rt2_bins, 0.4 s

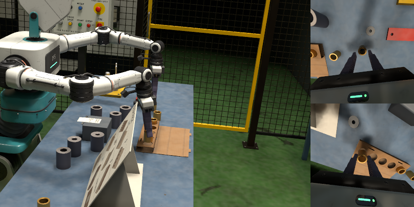R 585 -86 82, 17 5 -98, -28 96 0, 39. L 571 392 87, 1 0 -100, -17 99 0, 47. Base. Camera 672 -1756 825, -4 94 -34, 99 7 8

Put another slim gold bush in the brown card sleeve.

0 128 128 128 128 128 128 200 128 128 126 128 128 128 161 128 128 128
